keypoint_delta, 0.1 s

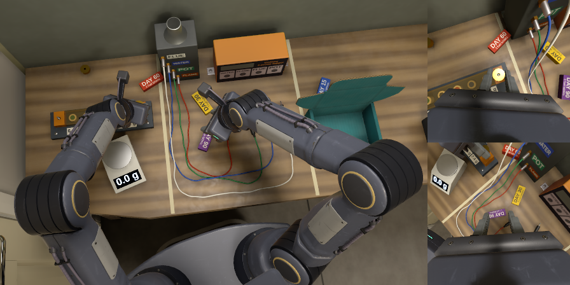R -7 991 338, -37 91 20, 47 0 88, 42. L -207 1063 410, 15 87 46, 95 0 -30, 27. Base. Camera 1965, 0 96 27, 100 0 0

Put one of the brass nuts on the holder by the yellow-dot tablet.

L500505499494500502505500498 B500500500
